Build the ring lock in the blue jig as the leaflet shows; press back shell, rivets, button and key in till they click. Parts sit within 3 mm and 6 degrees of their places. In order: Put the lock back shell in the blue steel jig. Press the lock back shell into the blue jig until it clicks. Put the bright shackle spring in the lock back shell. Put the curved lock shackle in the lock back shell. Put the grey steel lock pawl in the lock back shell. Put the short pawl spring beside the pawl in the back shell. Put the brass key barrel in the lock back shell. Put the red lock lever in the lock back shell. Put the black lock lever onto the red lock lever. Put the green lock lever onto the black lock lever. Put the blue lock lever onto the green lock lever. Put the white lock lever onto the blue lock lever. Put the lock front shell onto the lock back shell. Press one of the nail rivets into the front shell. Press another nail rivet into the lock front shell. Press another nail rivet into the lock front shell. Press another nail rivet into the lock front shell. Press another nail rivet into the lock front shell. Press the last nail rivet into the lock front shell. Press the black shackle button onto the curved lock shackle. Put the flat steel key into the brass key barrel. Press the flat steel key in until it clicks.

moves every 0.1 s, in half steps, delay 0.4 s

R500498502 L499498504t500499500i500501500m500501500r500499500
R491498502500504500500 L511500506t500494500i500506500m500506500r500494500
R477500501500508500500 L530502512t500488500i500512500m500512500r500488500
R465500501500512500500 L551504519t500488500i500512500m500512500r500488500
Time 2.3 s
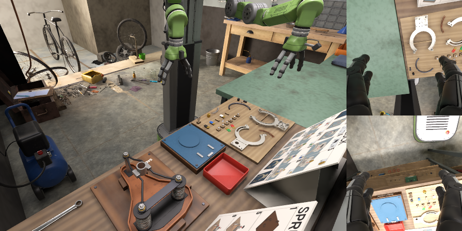C535 R505594460500600500585500553126t518426647i518574647m482574647r482426647e504558532 L628581453500600500415500447126t518574647i518426647m482426647r482574647e606534526

R459500502500516500500 L564506524t500491500i500511500m500511500r500489500
R452500504500520500500 L574506526t500494500i500511500m500511500r500489500
R443502506500522502500 L578506527t500495500i500511500m500511500r500489500
R437502509500522502500 L576506528t500495500i500511500m500511500r500489500
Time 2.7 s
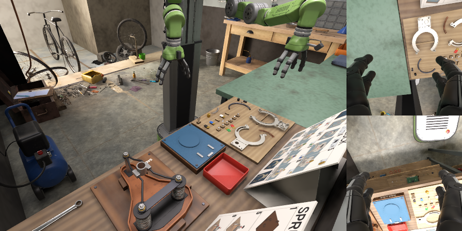C535 R501594459500600501587500550126t518426647i518574647m482574647r482426647e503558532 L632582454500600500415500447114t518565647i518435647m482435647r482565647e608534526

R434502511500524502500 L576506528t500494500i500511500m500511500r500489500
R429502516500526502500e496492499 L576508528t500492500i500511500m500511500r500489500e522498503
R426502519500528502500 L576506526t500492500i500504500m500504500r500496500e540488502
R425502525500530500500 L578506527t500491500i500505500m500505500r500495500e542484503
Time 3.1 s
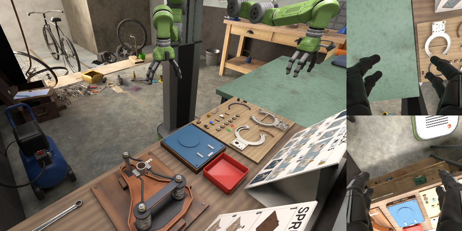C535 R490594460500600501593500536126t518426647i518574647m482574647r482426647e503559531 L649583459500600500415500447092t518556647i518448647m482448647r482552647e615534528

R426502529500528502500 L576506526500502498500t500491500
R426502533500528502500 L572506525t500500499i500507499m500507499r500493499
R427502538500530502500 L564506524t500488499i500523496m500523496r500477496
R430502542500530502500 L555504522t500499500i500502500m500502500r500498500
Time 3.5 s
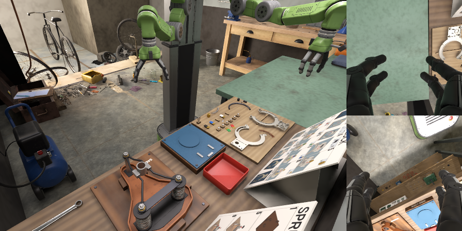C535 R474595463501600500599499516126t518426647i518574647m482574647r482426647e502558531 L666585465500600500415500447073t518547647i518458647m482458647r482542647e623532529

R433502545502528502500 L543502517t500486498i500511498m500511498r500489498
R437502548502528500500 L526500512t500502500i500488501m500488501r500512501
R441502549500526500500 Li500491501m500491501r500509501
R447504548500524502500
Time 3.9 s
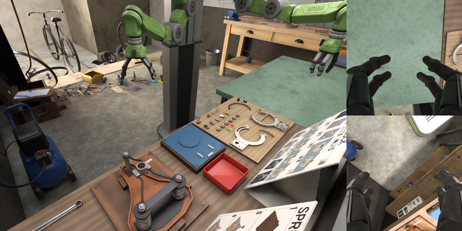C535 R458596471500600500600499494126t518426647i518574647m482574647r482426647e500559530 L681587470500600501415500448051t518539646i518471645m482471645r482529645e632528530

R451502547502524502500 L498498502
R458502546502522500500
R462502543502520500500
R469502539502516502500
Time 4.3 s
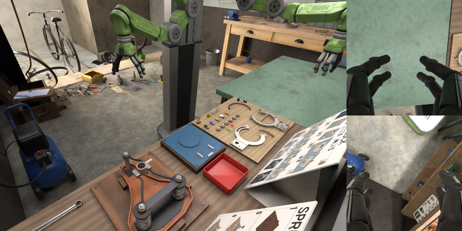C535 R445596481501600499596499473126t518426647i518574647m482574647r482426647e498559530 L686588471500600501415501448058t518538646i518464646m482464646r482536646e636526530

R477500534500514502500
R485500523
R492500511500504500500
hold
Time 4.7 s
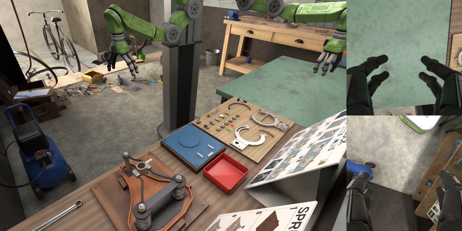C535 R436597490501600500591500458126t518426647i518574647m482574647r482426647e496560530 L686588471500600501415501448061t518539646i518461647m482461647r482539647e636526530

R500498502502500500500
hold
hold
hold
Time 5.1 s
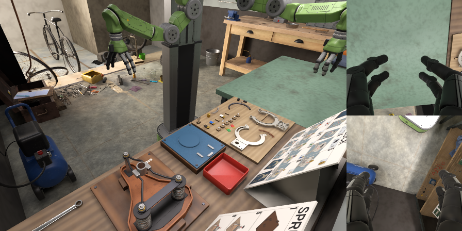C535 R433597494500600500588499453126t518426647i518574647m482574647r482426647e495560531 L686588471501600501415501448061t518539646i518461647m482461647r482539647e636526530

hold
R499498504 L499496506
hold
L499498504
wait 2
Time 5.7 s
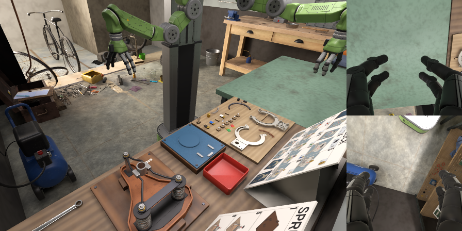C535 R433597494500600500588500453126t518426647i518574647m482574647r482426647e495560531 L686588471501600501415501448061t518539646i518461647m482461647r482539647e636526530

hold
B501495501
B502488503
R496502499 B503480505
B504473507
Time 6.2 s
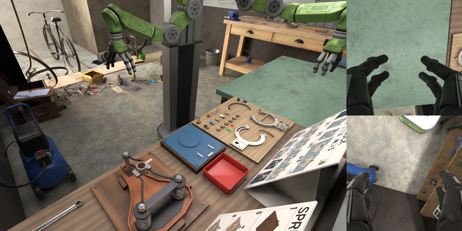C535 R433597494500600500588500453126t518426647i518574647m482574647r482426647e495560531 L686587471501600501415501448061t518539646i518461647m482461647r482539647e636526530

B506465509
B507459510
B508454512
B509449513
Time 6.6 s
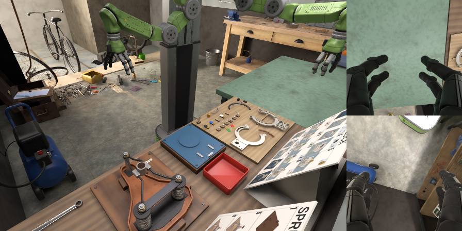C535 R430597490500600500589500454126t518426647i518574647m482574647r482426647e492560527 L683588470500600500415500447061t518539646i518461647m482461647r482539647e633526528

B510444514
B510441515
B510438516
B511437516
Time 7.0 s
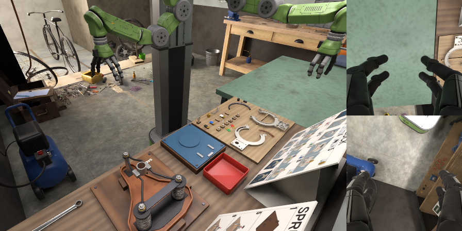C535 R418597473500600500590500457126t518426647i518574647m482574647r482426647e481560514 L672587461500600501417501444061t518539646i518461647m482461647r482539647e621526519

B511437516
B511438516
B510440515
B510442515
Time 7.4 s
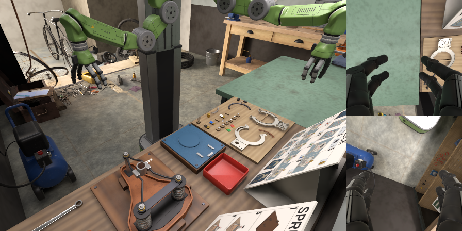C535 R404597450500600500592500461126t518426647i518574647m482574647r482426647e465560494 L658587450500600501420501440061t518539646i518461647m482461647r482539647e605526506

B509446514
B508450513
B507456511
B507462509
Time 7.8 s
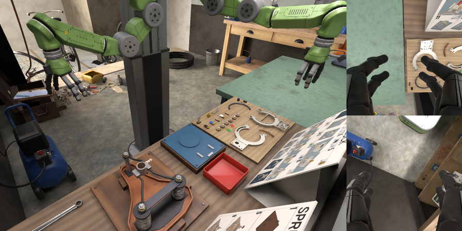C535 R389597425500600501594500466126t518426647i518574647m482574647r482426647e448560472 L643587437501600501423501436061t518539646i518461647m482461647r482539647e587526490

B506469508
B504476506
B502484504
B501491502
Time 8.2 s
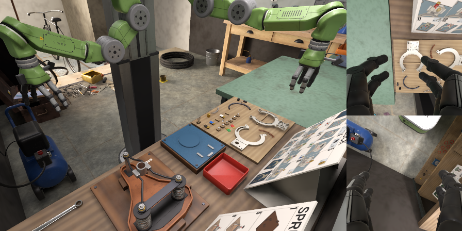C535 R379597405500600501595500469126t518426647i518574647m482574647r482426647e436560454 L632587427501600501425501433061t518539646i518461647m482461647r482539647e574526478

hold
hold
hold
hold
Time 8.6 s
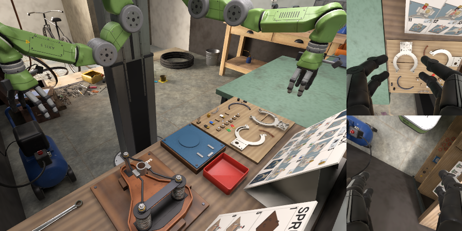C535 R375597396500600501596500471126t518426647i518574647m482574647r482426647e430560445 L628587422501600501426501432061t518539646i518461647m482461647r482539647e568526471

hold
hold
hold
hold
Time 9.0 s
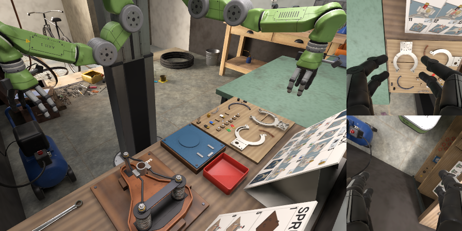C535 R375597396500600500596500471126t518426647i518574647m482574647r482426647e430560444 L628587423500600501427501432061t518539646i518461647m482461647r482539647e567526470

hold
hold
R500502502 L500502502
R500512502e500514500 L498512502e500512498
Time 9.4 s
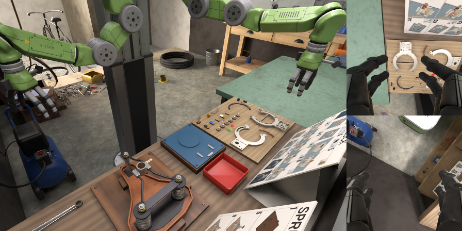C535 R375597396500600501596500471126t518426647i518574647m482574647r482426647e429560444 L628587422500600501426501432061t518539646i518461647m482461647r482539647e567526470

R498526502e500528500 L498524502e500528500
R498540502e500540500 L498538502e500538498
R500550502e502548500 L500548502e502542498
R500552502e502550500 L500550502e500544500
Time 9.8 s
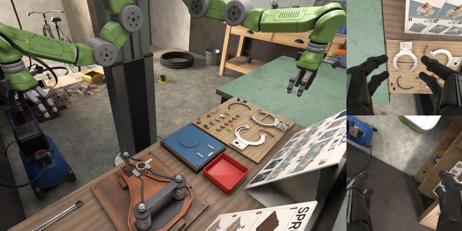C535 R375598396500600500596500471126t518426647i518574647m482574647r482426647e429560444 L628588422500600501427501432061t518539646i518461647m482461647r482539647e567526470

R500548502e500548500 L499546504e500546500
R500544502e500546500 L497544504e500546500
R500542502e500544500 L498540502e500542498
R500542502e500542500 L498540502e502542498
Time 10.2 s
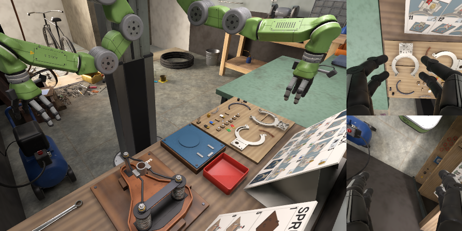C535 R375608396500600501596500471126t518426647i518574647m482574647r482426647e430568444 L628598422500600501426501432061t518539646i518461647m482461647r482539647e567534470

R500542502e500542500 L500540502e502542498
R500542502e500544500 L500544502e502542498
R500542502e500544500 L500542502e500542500
R498536502e500538500 L497536504e500540500
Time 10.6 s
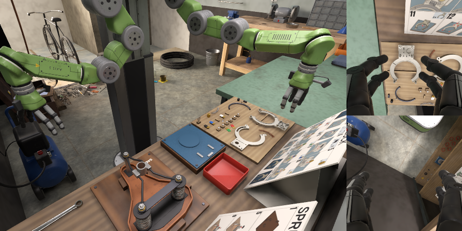C535 R375617396500600500596500471126t518426647i518574647m482574647r482426647e430578444 L628607422500600501427501432061t518539646i518461647m482461647r482539647e567544470

R498524502e498528498 L498522502e500530500
Re500514500 Le500514498
hold
hold
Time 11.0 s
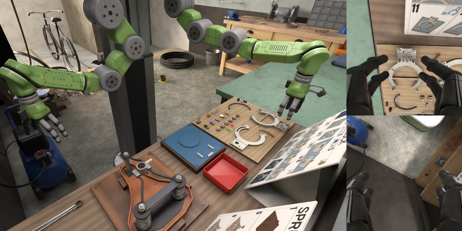C535 R375628396500600500596500471126t518426647i518574647m482574647r482426647e430590444 L628618422500600501427501432061t518539646i518461647m482461647r482539647e567556470

hold
L499500504
L498500502
L496502497
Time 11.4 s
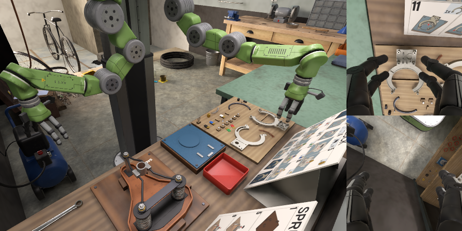C535 R375629396500600500596500471126t518426647i518574647m482574647r482426647e429591444 L628619422500600501426501432061t518539646i518461647m482461647r482539647e567558470

L493504494
L495512497
L496520499
L498524502498500502500
L500526502
L500524502
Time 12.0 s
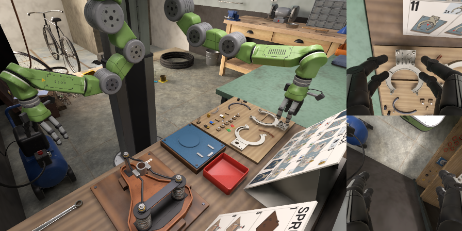C535 R375629396500600500596500471126t518426647i518574647m482574647r482426647e429592444 L627620421500600501426501432061t518539646i518461647m482461647r482539647e567558470

L498524502
L500524502
L500524502
L497516504
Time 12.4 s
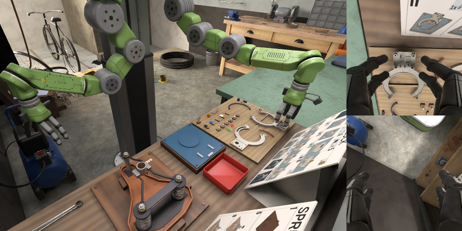C535 R375629396500600500596500471126t518426647i518574647m482574647r482426647e429592444 L627625421500600500426500432061t518539646i518461647m482461647r482539647e567560470

L497508504
hold
hold
hold
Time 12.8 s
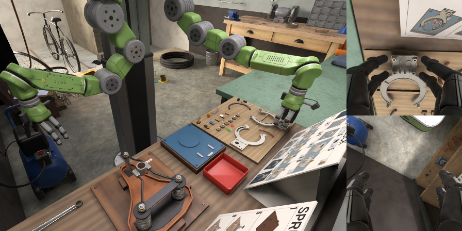C535 R375629396500600500596500471126t518426647i518574647m482574647r482426647e429592444 L627630421500600500426500432061t518539646i518461647m482461647r482539647e568561470

Lt500494500i500506500m500506500r500494500
Lt500493500
Lt500496500i500507499m500507499r500493499
Lt500499500i500502500m500502500r500498500
Lt500495500i500505500m500505500r500495500
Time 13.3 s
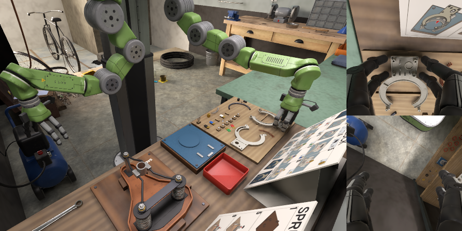C535 R375629396500600500596500471126t518426647i518574647m482574647r482426647e429592444 L627632421500600500426500432061t518539646i518461647m482461647r482539647e568561470

Lt500494499i500507499m500507499r500493499
Lt500494499i500509498m500509498r500491498
L500496502t500494499i500510498m500510498r500491498
L500494502i500508499
L500488502t500494499i500509499r500491499
